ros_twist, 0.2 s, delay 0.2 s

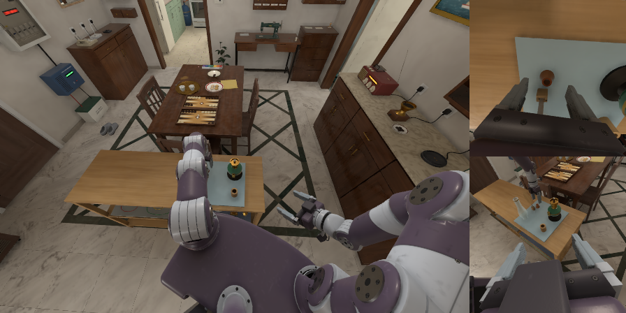R 309 -62 386, 34 75 -56, 92 -38 4, 94. L 463 485 87, -5 -1 -100, 26 -97 0, 74. Base. Camera 9 34 1009, 53 26 -81, 44 -90 0

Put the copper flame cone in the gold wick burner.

right_twist: {linear: {x: 0.000, y: 0.000, z: 0.000}, angular: {x: 0.00, y: 0.00, z: 0.00}}
right_gripper: {position: 0.094}
left_twist: {linear: {x: -0.003, y: 0.004, z: -0.074}, angular: {x: 0.03, y: 0.03, z: 0.05}}
left_gripper: {position: 0.052}
cmd_vel: {linear: {x: 0.000, y: 0.000}, angular: {z: 0.00}}
